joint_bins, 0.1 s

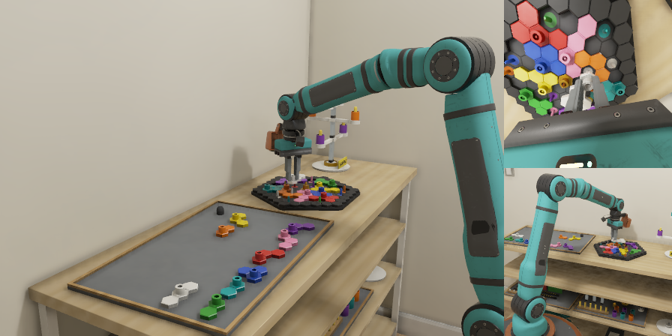R joints 41 12 98 0 69 16, 593 -462 71, 0 0 -100, 83 55 0, 18. Camera 433 1058 511, 18 -95 -26, -98 -19 0

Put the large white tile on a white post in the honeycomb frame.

128 129 130 128 126 128 0
